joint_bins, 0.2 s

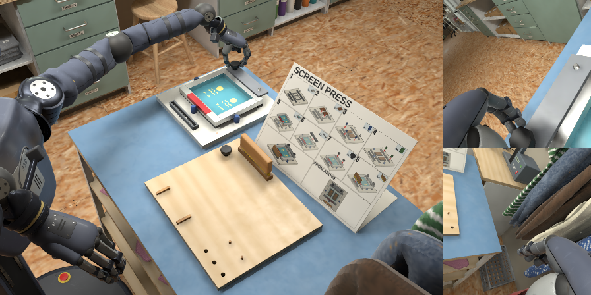R joints 121 59 -67 132 -80 105 -106, 362 -200 1199, 0 0 -100, 100 0 0, 96, tips 15 -12 123, 21 106 124, 4 106 125, -13 107 122, -28 104 102. L joints 63 75 -50 40 88 -59 -23, 505 762 948, 0 0 -100, -95 -31 0, 33, tips 16 -22 125, 24 -70 125, 7 -70 125, -10 -42 56, -22 -42 51. Torso joints 662. Base. Camera 659 -585 1933, -10 68 -72, 99 15 0

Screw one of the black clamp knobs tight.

128 128 128 128 127 128 127 255 128 128 128 128 128 128 128 128 128 128 128 128 128 128 128 124 136 117 158 87 134 223 101 128 130 128 128 127 128 128 126 128 128 128 128 128 128 128 128 128 128 128
